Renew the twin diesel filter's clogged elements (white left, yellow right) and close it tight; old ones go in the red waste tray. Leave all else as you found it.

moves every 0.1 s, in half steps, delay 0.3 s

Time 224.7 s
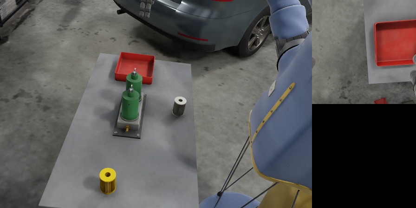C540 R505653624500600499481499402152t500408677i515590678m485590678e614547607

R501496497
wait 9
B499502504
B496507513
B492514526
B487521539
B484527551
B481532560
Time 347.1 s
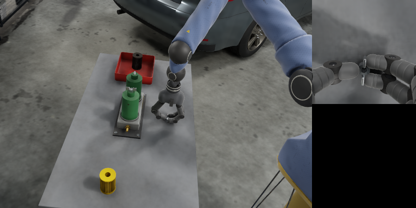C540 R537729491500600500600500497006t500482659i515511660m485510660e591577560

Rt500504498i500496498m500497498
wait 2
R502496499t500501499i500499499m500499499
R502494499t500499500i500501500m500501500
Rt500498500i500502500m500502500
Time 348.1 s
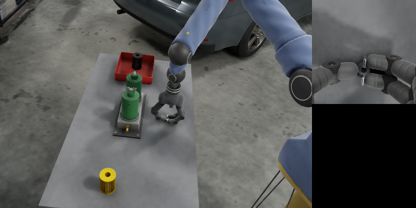C540 R537730492500600500600500497010t500479659i515513660m485512660e590578560

R502468499t500496500i500510500e513472494
R502476499t500500499
Rm500502500
hold
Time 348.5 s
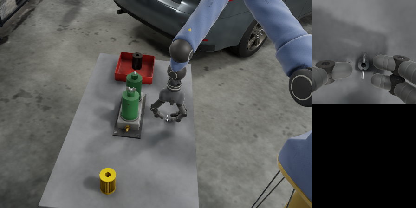C540 R537725491500600500600500496030t500471659i515524660m485524660e592575559

hold
hold
hold
R502470499t500493500i500507500m500507500
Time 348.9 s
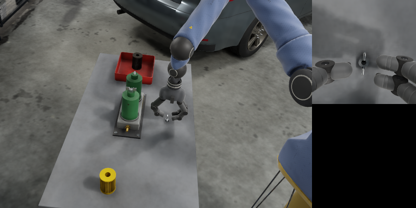C540 R537724491500600500600500497032t500472658i515527660m485526660e593572558

R500440500t500490506i500515511m500516511
R497412499t500482516i500517516m500517516
R493398503t500481516i500520515m500520515
R485396509t500486511m500512508
R475398514e543442478
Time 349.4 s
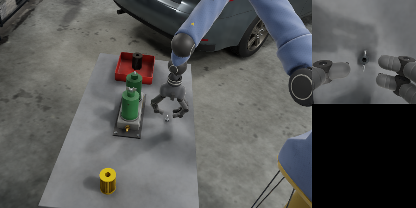C540 R537718492500600500600500496044t500467660i515533663m485533663e596567557

R466402518t500496501e535448475
R459406521t500500499e527456477
R451412527t500499500e514464478
R444418532e502470477
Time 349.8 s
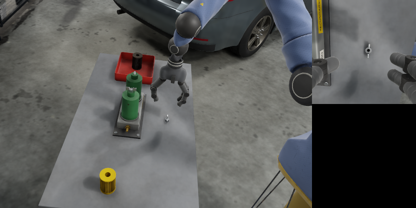C540 R534696493499600500600501497082t500448677i515552678m485552678e606553553

R435426537e491474476
R430436539
R423448543
R420460546
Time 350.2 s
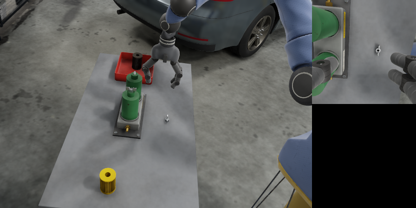C540 R523677499500600500600500496084t500446677i515552678m485552678e611544547

R425482544
R435504537
R464538521
R488566508
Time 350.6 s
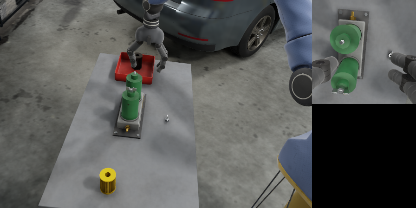C540 R506666509500600499600500496084t500446677i515552678m485552678e605540541

R503586501
R505592497
R504582498
R504560498
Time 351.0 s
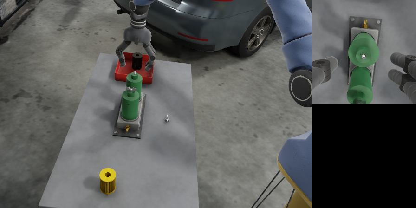C540 R496673514501600499600499496084t500446677i515552678m485552678e596544541

R504530498
hold
hold
hold
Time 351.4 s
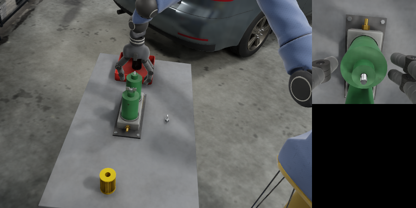C540 R496691514500600500600500496084t500446677i515552678m485552678e590554545

hold
Rt500508497i500491496m500491496
Rt500512491i500488491m500488491
R504496498t500512489i500488489m500488489
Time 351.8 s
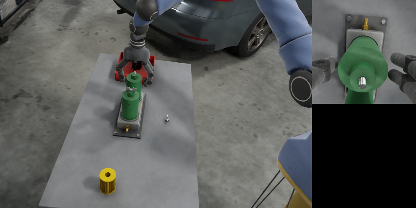C540 R496692514500600500600500496084t500446677i515552678m485552678e590554546

Rt500505496
Rt500504501i500499502m500499502
Rt500510502i500495504m500496504
Rt500515499i500492503m500492503
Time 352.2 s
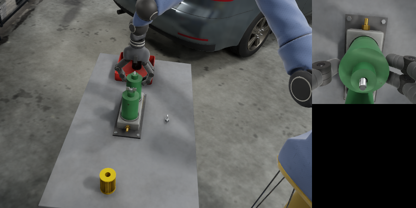C540 R496693514500600500600500496065t500454669i515542669m485542669e589555546

Rt500516498i500490500m500489500
R504488498t500516495i500489497m500489497
R504470498e502488490
R504442498
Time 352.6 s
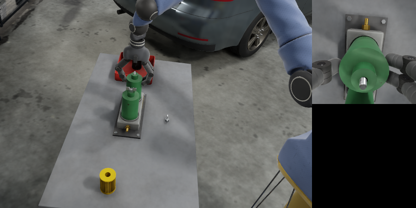C540 R496692514500600500600500496064t500455672i515542672m485542672e590554546

R504414498
R504394498
R502386499
R500386500
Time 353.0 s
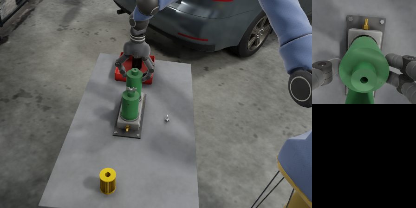C540 R496684514500600500600500496063t500455671i515541672m485541671e592551544

R502388499
R500396500
R496410502e503480483
R481444516e479508499
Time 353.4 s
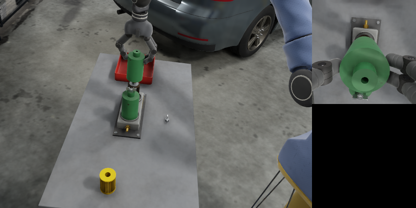C540 R496661514499600500600501496063t500456671i515542672m485542671e600540539

R457488535e453522498
R439528548
R435552550
R440568548
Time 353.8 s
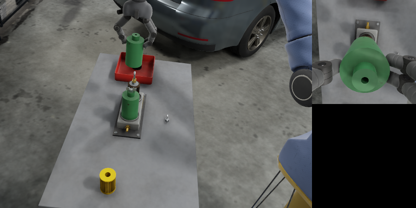C540 R493646516499600499600501496063t500456671i515542672m485542671e603534535

R449578541
R457586535
R463592530
R470598525
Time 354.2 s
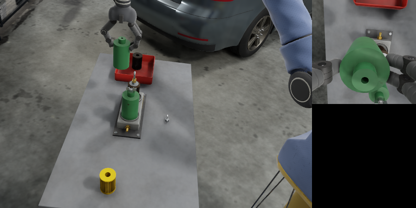C540 R478659527501600499600499496063t500456671i515542672m485542671e589541534

R476600520
R483602515501500502500
R489604510
R495590504
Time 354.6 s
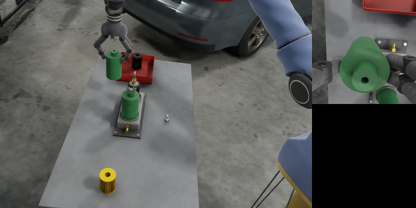C540 R469680533501600499600499496063t500456671i515542672m485542671e577553536

R500568500
R504536498
R504512498
hold
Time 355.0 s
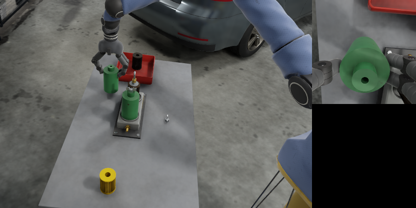C540 R467702535501600499600499496063t500456671i515542672m485542671e569565538

R504496498
hold
hold
R504498498t500511497i500492498m500492498
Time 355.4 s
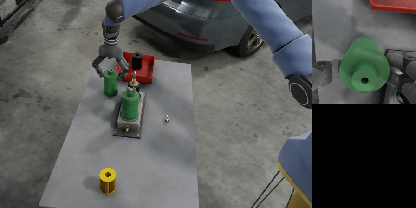C540 R467705535500600500600500496063t500456671i515542671m485542671e568568540

Rt500504499i500497499m500497499
Rt500499501i500501501m500501501
Rt500499504i500502504m500502504
Rt500498506i500502506m500503506
Rt500497505i500504506m500504506
Rt500494503i500506503m500506503
hold
Rt500497500
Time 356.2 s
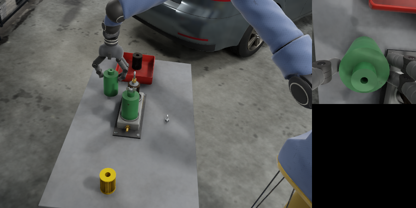C540 R467705535500600499600500496069t500453674i515545675m485545675e568568540

hold
R502490499
R502468499
R504442498
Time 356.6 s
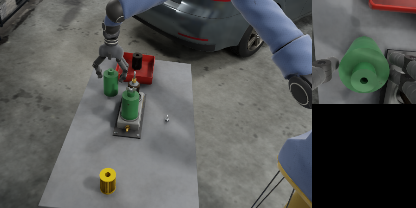C540 R467705535500600499600500496080t500448677i515550678m485550678e568568540

R505416496
R509404491
R524404480
R541414470
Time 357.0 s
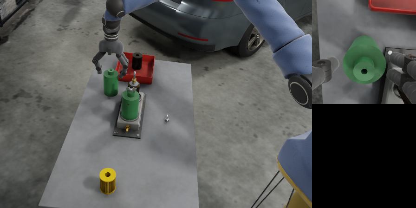C540 R467697535500600499600500496080t500447677i515550678m485550678e570565539

R556422459
R565432450
R571444445
R575454443
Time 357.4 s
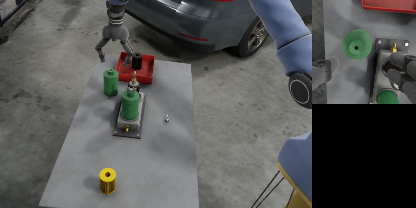C540 R473678531499600500600501496080t500447677i515550678m485550678e578554538

R571470445
R565488450
R544520466
R521550484
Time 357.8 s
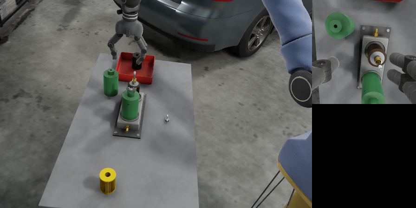C540 R488667519499600500600501496080t500447677i515550678m485550678e592546540

R508578494
R504590498
R504578498
R505556497
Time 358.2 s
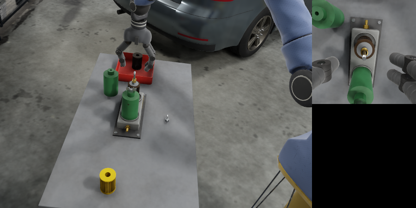C540 R496674514500600500600500496080t500447677i515550678m485550678e596547543

R505526497
hold
hold
hold
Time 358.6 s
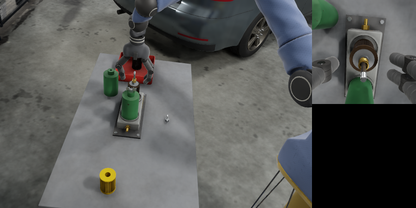C540 R496690514501600500600499496080t500447677i515550678m485550678e591556547

hold
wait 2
R502496499
hold
R502498499
